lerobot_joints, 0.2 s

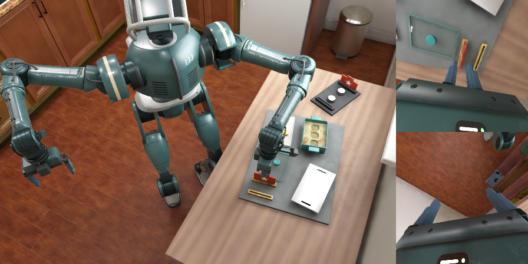R joints 44 116 -43 113 108 -86 5, 277 -509 229, 0 0 -100, 0 100 0, 110. L joints 88 42 -95 96 88 -83 -79, 486 194 100, 0 0 -100, 73 -68 0, 22. Torso joints 329. Base. Camera 1041 -200 1221, -59 17 -79, 37 93 -8
{"right_j1.pos": 43.5, "right_j2.pos": 115.5, "right_j3.pos": -43.0, "right_j4.pos": 113.0, "right_j5.pos": 108.1, "right_j6.pos": -86.0, "right_j7.pos": 4.8, "right_grip.pos": 100, "left_j1.pos": 87.7, "left_j2.pos": 42.2, "left_j3.pos": -95.0, "left_j4.pos": 95.6, "left_j5.pos": 87.7, "left_j6.pos": -83.4, "left_j7.pos": -79.2, "left_grip.pos": 20, "t1.pos": 329.5, "forward.pos": 0.0, "left.pos": 0.0, "turn_left.pos": 0.0}

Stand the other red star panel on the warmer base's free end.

{"right_j1.pos": 43.5, "right_j2.pos": 115.5, "right_j3.pos": -43.1, "right_j4.pos": 113.1, "right_j5.pos": 108.0, "right_j6.pos": -85.9, "right_j7.pos": 4.8, "right_grip.pos": 100, "left_j1.pos": 86.2, "left_j2.pos": 41.7, "left_j3.pos": -97.2, "left_j4.pos": 94.6, "left_j5.pos": 86.4, "left_j6.pos": -80.3, "left_j7.pos": -79.4, "left_grip.pos": 20, "t1.pos": 330.1, "forward.pos": -0.1, "left.pos": -0.1, "turn_left.pos": 0.0}
